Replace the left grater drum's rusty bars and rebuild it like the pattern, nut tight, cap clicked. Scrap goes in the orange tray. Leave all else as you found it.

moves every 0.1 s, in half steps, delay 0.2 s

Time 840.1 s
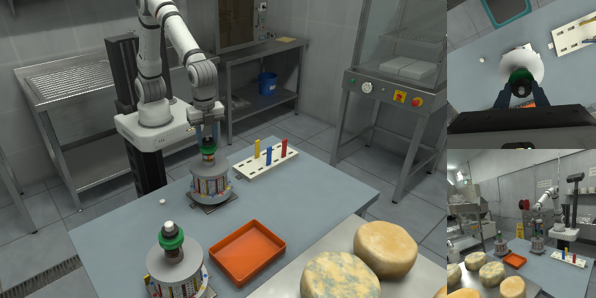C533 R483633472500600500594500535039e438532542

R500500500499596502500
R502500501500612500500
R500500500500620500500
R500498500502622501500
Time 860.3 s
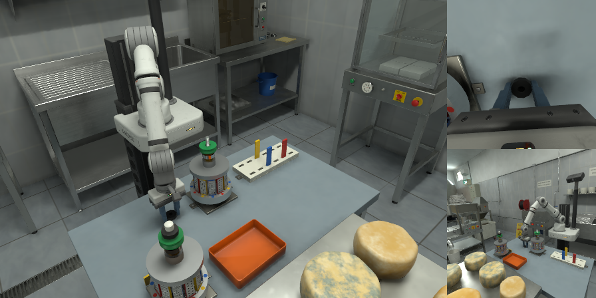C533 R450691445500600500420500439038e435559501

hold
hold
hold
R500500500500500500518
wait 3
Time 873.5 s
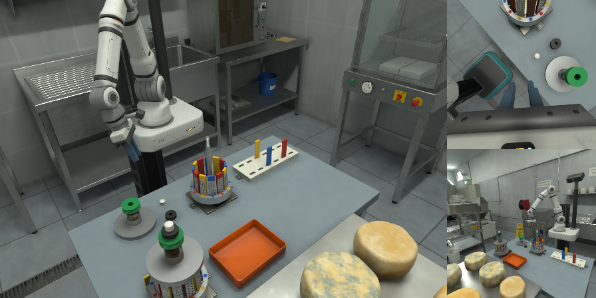C533 R424649482519598499501499400024e415527550

R596478541505518533500
R603480529505518533500
R609486516506518531500
R611492506506518531500
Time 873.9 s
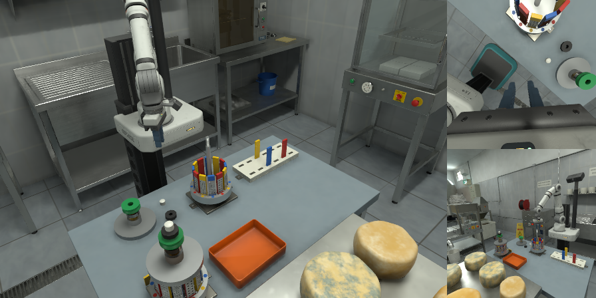C533 R445643491495600500487499401024e422525559

R614498494508518530500
R615502483508518530500
R611510473508518530500
R601516471509518528500
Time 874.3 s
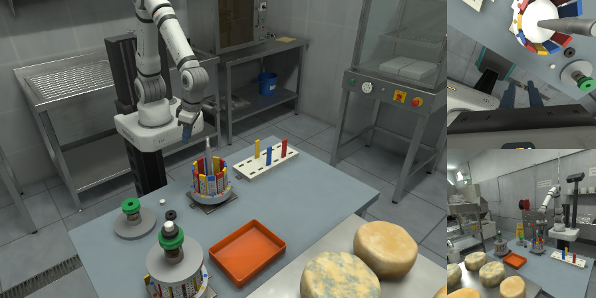C533 R469642491473596506475499403024e438531546

R579520474510516526500
R555522479508512521500
R527530488505508513500
R508534497504504506500
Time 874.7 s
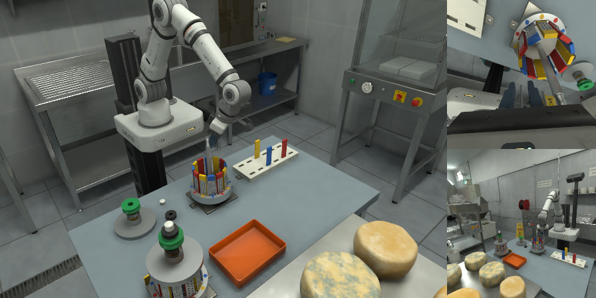C533 R487646485456588517464499407024e458544532

R498522499
R498508499
hold
hold
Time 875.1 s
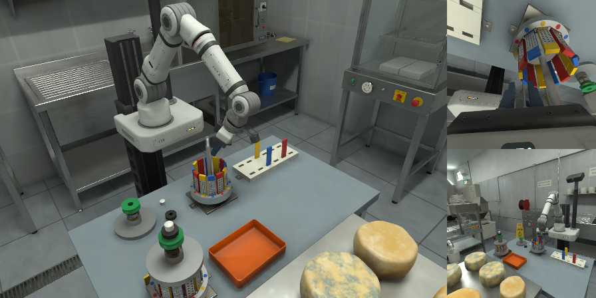C533 R488651485454587519462500407024e461548529

R500514500
R500530500
R499538502
R499536502
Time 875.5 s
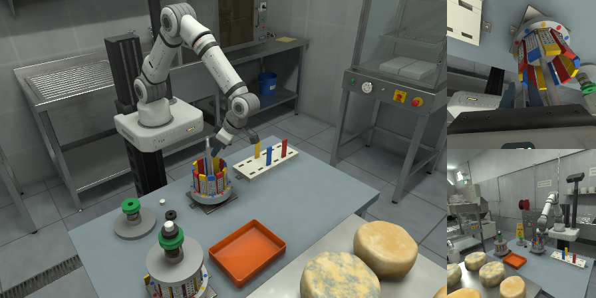C533 R488654485454587519462500407024e462549528

R499522502
hold
hold
R500498500500500500476
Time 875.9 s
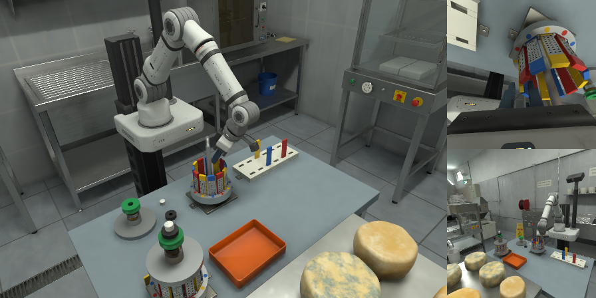C533 R488659485454587519462500407024e463551526

hold
hold
hold
hold
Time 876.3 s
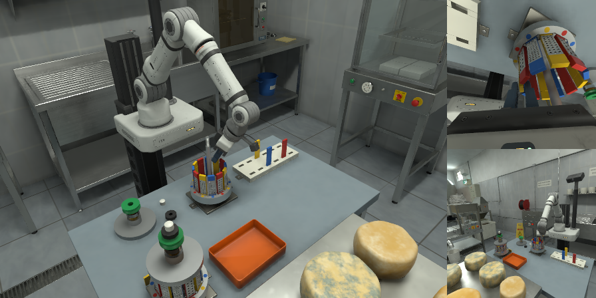C533 R488659485454587519462500407007e463551526

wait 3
R500480500
R500456500
R500426500
R500410500
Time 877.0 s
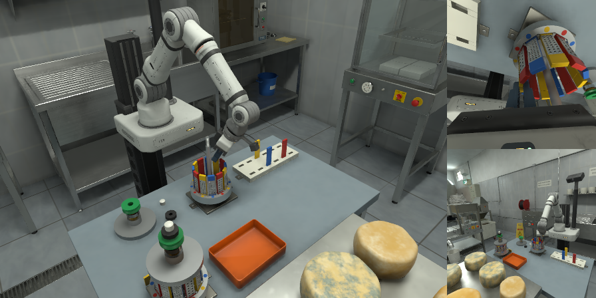C533 R488657485454587519462500407007e462549528

R499408502
R503420499498504499500
R516446489494520489500
R534472478486538476500
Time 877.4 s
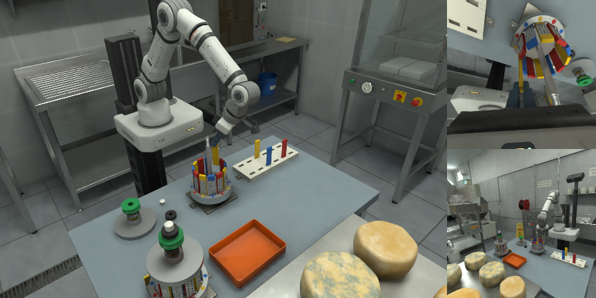C533 R488638485454587519462500408007e457543533

R556500453479552469500
R575518430472562465500
R579534411467564466500
R576542398463564470500
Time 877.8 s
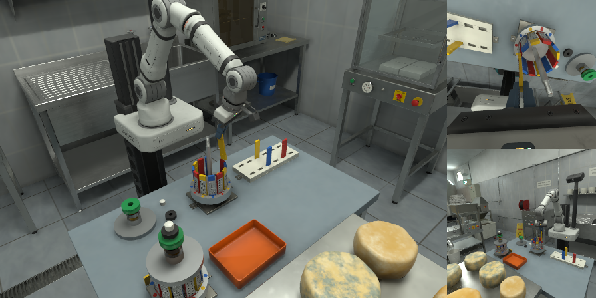C533 R497634478476595518436499423007e454543531

R567548390459564475500
R558552384457564479500
R548554379455562484500
R538556377454562490500
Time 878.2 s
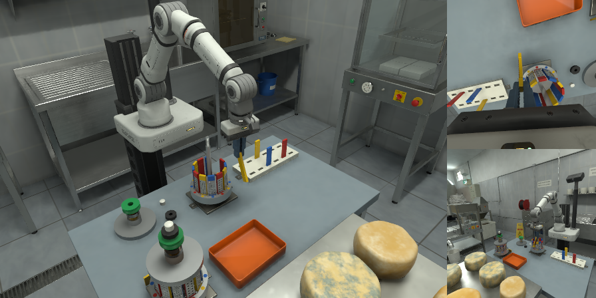C533 R512643456500600496408499462007e458549524

R527558376453562497500
R515560378453562501500
R505560382451562507500
R497560394453560512500
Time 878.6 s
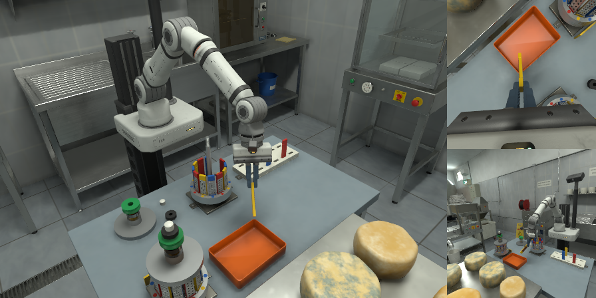C533 R519654430497594465400499507007e467564514

R491556422459554514500
R489554451467544516500
R492562479480524511500
R498572495
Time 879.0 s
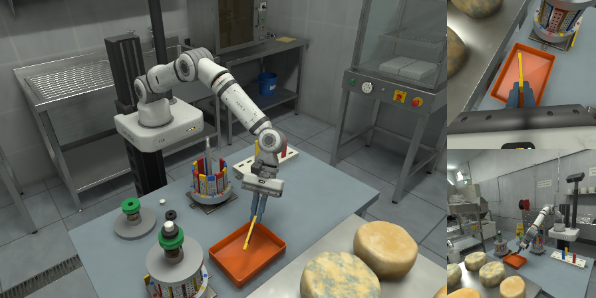C533 R518667410471578445412500548007e478588506

R498562499
R497546501500500500500
R500524500
hold
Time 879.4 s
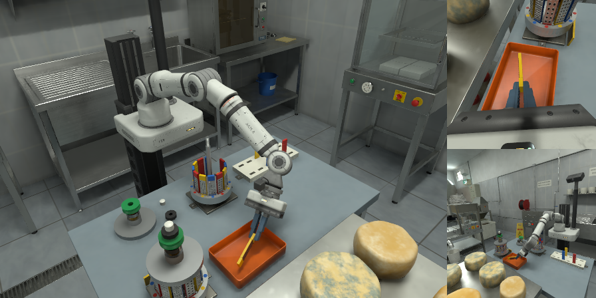C533 R517680409464574443416500554007e481598504

hold
R499500502500500500511
hold
hold
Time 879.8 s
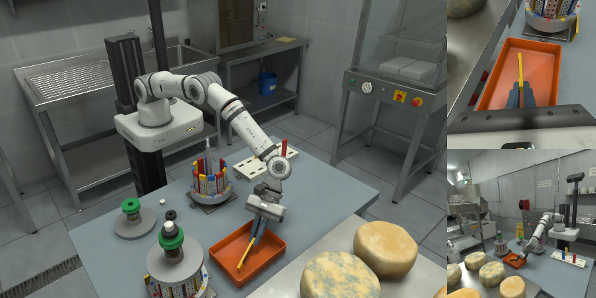C533 R517682409464574443416500554007e481598504

hold
hold
hold
hold
